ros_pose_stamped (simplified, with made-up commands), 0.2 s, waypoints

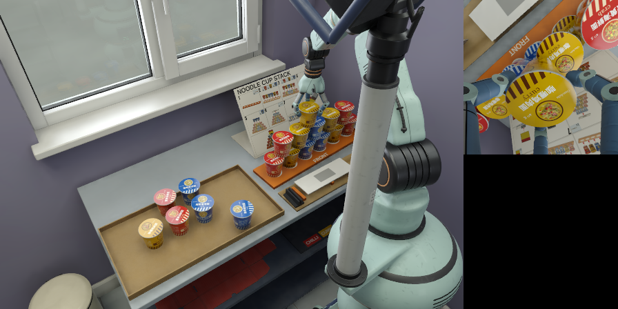R 502 -193 237, 1 0 -100, 91 41 0, 69, tips 0 -42 146, 36 22 146, -37 21 146. Base. Camera -333 659 1014, 65 -39 -65, -55 -84 -4
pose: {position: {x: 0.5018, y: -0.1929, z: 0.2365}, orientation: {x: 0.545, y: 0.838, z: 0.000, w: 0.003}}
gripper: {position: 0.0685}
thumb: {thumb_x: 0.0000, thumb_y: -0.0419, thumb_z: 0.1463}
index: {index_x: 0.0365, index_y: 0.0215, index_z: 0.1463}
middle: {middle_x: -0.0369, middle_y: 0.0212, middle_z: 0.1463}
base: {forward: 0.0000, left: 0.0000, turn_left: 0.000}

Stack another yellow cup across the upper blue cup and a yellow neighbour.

pose: {position: {x: 0.5018, y: -0.1928, z: 0.2331}, orientation: {x: 0.545, y: 0.838, z: 0.000, w: 0.004}}
gripper: {position: 0.0534}
thumb: {thumb_x: 0.0000, thumb_y: -0.0322, thumb_z: 0.1447}
index: {index_x: 0.0238, index_y: 0.0141, index_z: 0.1434}
middle: {middle_x: -0.0242, middle_y: 0.0140, middle_z: 0.1435}
